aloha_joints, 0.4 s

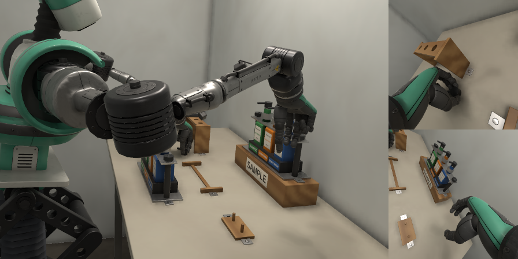R joints 98 84 -76 101 97 -67 -8, 509 -387 1038, 0 -1 -100, 91 42 0, 45, tips 15 17 125, 24 77 126, 6 77 126, -9 40 66, -21 39 59. L joints 92 42 -105 96 47 -82 108, 569 215 819, -1 1 -100, -73 -69 0, 18, tips 15 -29 124, 24 -63 125, 6 -63 125, -10 -40 63, -21 -40 57. Torso joints 231. Base. Camera -92 -1017 1293, 48 84 -27, 88 -48 6
[1.609, 0.729, -1.824, 1.678, 0.814, -1.427, 1.880, 0.19, 0.015, -0.029, 0.124, 0.024, -0.063, 0.125, 0.006, -0.063, 0.125, -0.010, -0.040, 0.063, -0.021, -0.040, 0.057, 1.714, 1.475, -1.335, 1.769, 1.701, -1.165, -0.147, 0.47, 0.015, 0.017, 0.125, 0.024, 0.077, 0.126, 0.006, 0.077, 0.126, -0.009, 0.040, 0.066, -0.021, 0.039, 0.059, 0.231, 0.000, 0.000, 0.000]

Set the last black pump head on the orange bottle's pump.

[1.622, 0.737, -1.808, 1.694, 0.834, -1.474, 1.901, 0.03, 0.017, -0.043, 0.120, 0.023, -0.053, 0.123, 0.006, -0.057, 0.122, -0.010, -0.040, 0.059, -0.021, -0.040, 0.054, 1.714, 1.475, -1.335, 1.770, 1.701, -1.165, -0.147, 0.47, 0.015, 0.016, 0.125, 0.024, 0.077, 0.126, 0.006, 0.077, 0.126, -0.009, 0.040, 0.065, -0.021, 0.039, 0.060, 0.231, 0.000, 0.000, 0.000]
